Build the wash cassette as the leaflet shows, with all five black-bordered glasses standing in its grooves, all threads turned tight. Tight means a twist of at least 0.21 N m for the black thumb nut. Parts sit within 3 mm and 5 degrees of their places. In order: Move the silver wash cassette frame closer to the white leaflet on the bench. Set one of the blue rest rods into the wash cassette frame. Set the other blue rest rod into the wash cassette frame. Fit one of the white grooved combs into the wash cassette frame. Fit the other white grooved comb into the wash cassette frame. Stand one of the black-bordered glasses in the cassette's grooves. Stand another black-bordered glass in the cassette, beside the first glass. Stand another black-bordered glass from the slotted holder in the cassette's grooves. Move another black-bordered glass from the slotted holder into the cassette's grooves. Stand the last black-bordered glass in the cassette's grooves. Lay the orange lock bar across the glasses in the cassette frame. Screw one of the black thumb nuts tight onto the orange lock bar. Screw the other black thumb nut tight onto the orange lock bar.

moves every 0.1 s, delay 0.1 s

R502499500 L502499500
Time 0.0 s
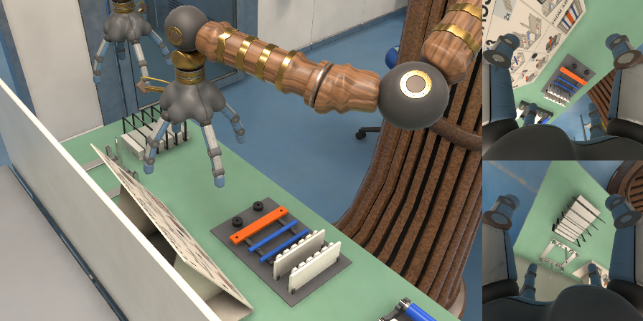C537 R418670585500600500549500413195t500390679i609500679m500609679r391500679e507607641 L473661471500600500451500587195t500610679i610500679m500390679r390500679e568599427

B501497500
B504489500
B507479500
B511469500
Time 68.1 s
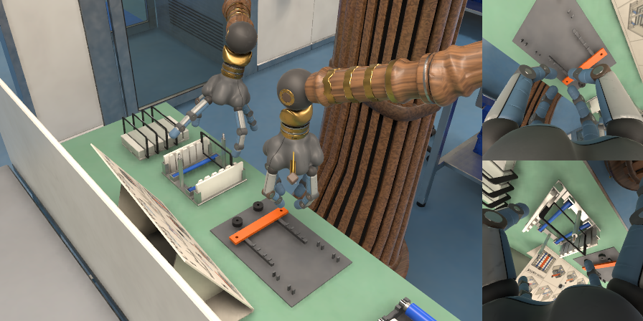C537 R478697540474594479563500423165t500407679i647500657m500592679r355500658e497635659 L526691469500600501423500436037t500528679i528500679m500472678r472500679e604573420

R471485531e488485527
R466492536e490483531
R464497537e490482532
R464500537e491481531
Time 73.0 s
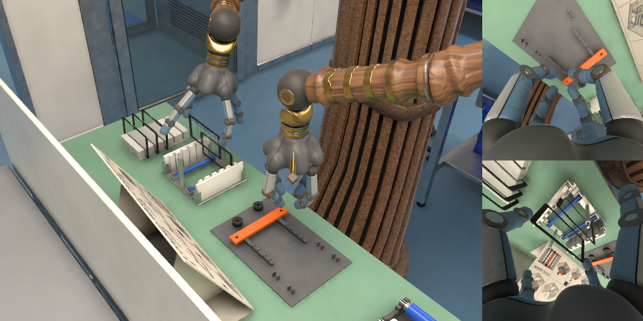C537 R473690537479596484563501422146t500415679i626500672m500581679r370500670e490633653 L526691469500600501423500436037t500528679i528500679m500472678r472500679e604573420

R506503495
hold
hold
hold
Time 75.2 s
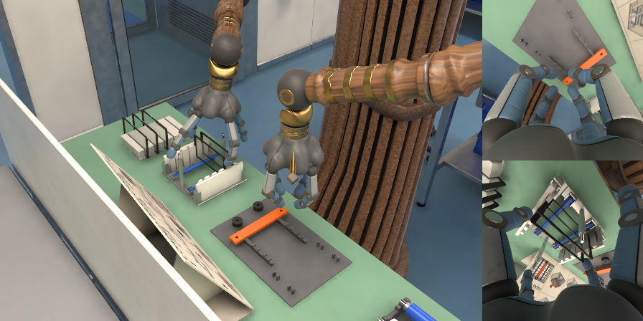C537 R475704534482597486564500423148t500414679i626500672m500582679r370500670e493636649 L526691469500600501423500436037t500528679i528500679m500472678r472500679e604573420

Rt500497500m500503500
Rt500495500i504500498m500507500r497500498
R500499501t500494500i511500493m500509500r495500496
Rt500496500i514500490
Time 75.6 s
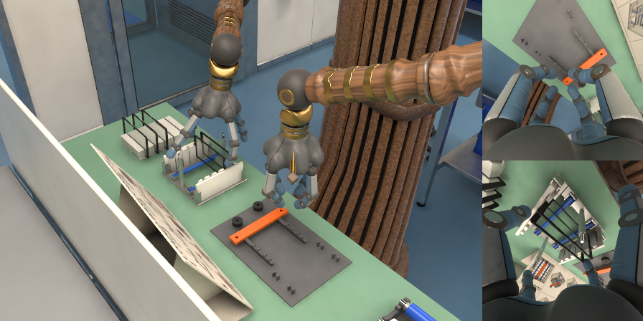C537 R475704534482597486564500423155t500411679i627500671m500585679r369500670e493636649 L526691469500600501423500436037t500528679i528500679m500472678r472500679e604573420

Ri513500490r495500496
Ri509500493r486500489
R501498502i506500495r487500490
R501492502r489500491
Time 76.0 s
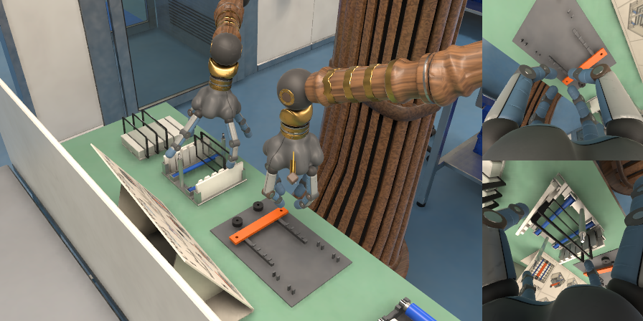C537 R475704534482597486564500423165t500407679i643500660m500592679r365500667e493636649 L526691469500600501423500436037t500528679i528500679m500472678r472500679e604573420

R499485503m500501500r495500496
R493478507502501498500i502500498r498500498
R486475513503501496500i503500497
R476479521505500494500r499500499e493496503
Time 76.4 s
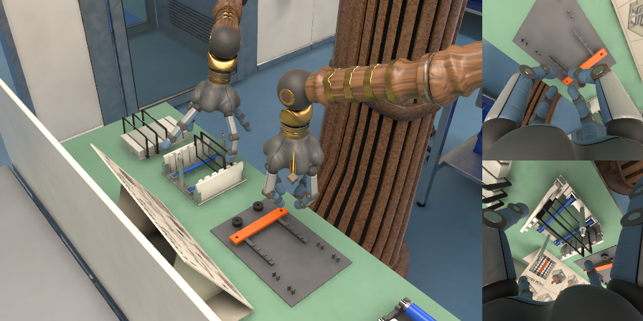C537 R474698536483598487563501422166t500407679i643500660m500592679r355500659e492635649 L526691469500600501423500436037t500528679i528500679m500472678r472500679e604573420

R467485529506500492500e491494505
R463492533506500491500i504500496e487492507
R462498534507500492500e484491507
R461500535507500493500e483490506
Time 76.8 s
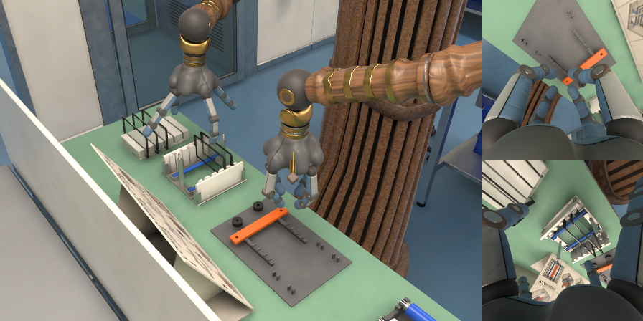C537 R464691545492599493563500422166t500407679i643500660m500593679r354500658e487632652 L526691469500600501423500436037t500528679i528500679m500472678r472500679e604573420

R462501534506500492500
R463505534506500492500
R463510533507500492500
R466515530507501493500
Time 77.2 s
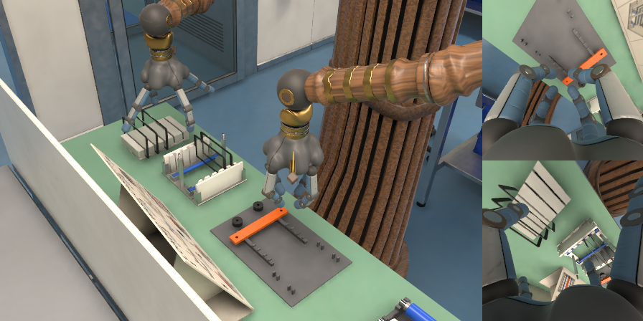C537 R445692562506600504563499423166t500407679i643500660m500593679r354500658e480627655 L526691469500600500423500436037t500528679i528500679m500472678r472500679e604573420

R471517526505501494500
R479514520504500496500
R486508514503500498500
R494503507
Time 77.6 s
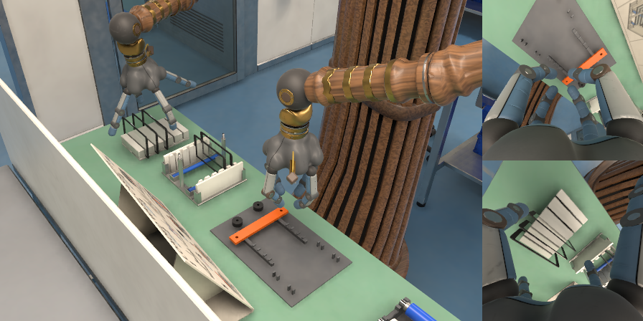C537 R432699573516598513563500422166t500407679i643500660m500593679r354500658e473623655 L525691470500600500423500436037t500528679i528500679m500472678r472500679e604573420

R499500503500500500500
hold
hold
hold
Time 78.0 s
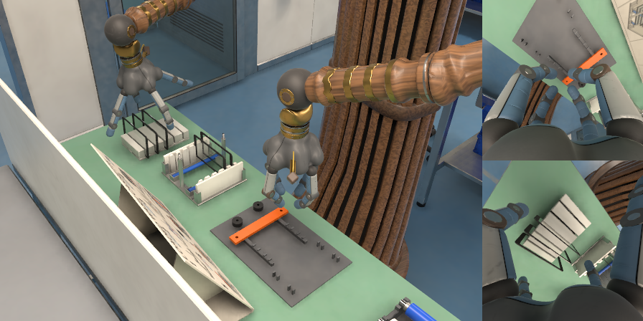C537 R431700575517598514563500422166t500407679i643500660m500593679r354500658e472622655 L526691470500600500423500436037t500528679i528500679m500472678r472500679e604573420

hold
R500507500
R499513499500499501500
R500515499
R500513500t500503500i503500497m500498500
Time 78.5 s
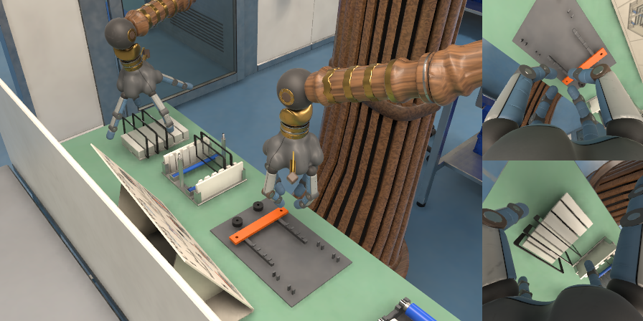C537 R430703574517598514563500423166t500407679i643500660m500593679r354500658e472623654 L526691470500600500423500436037t500528679i528500679m500472678r472500679e604573420

R500509501t500509500m500492500
R500504501t500512500m500489500
R500501501500500500500m500489500
Rt500506500m500496500
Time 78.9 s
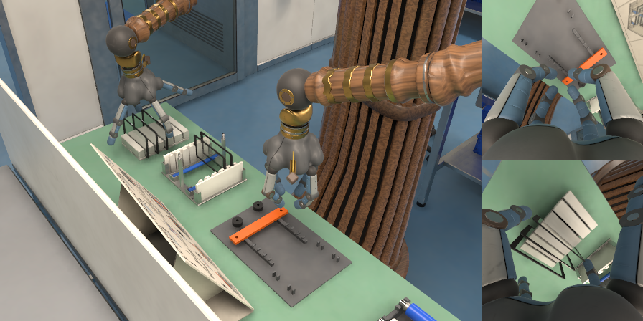C537 R430707574516598514564500423151t500415679i643500661m500586679r354500658e472623652 L526691470500600500423500436037t500528679i528500679m500472678r472500679e604573420

Rt500495500i503500497
Rt500497501i499500500m500494501r505500504
Ri497500502r507500506
Rt500504500i497500503m500491500r508500506
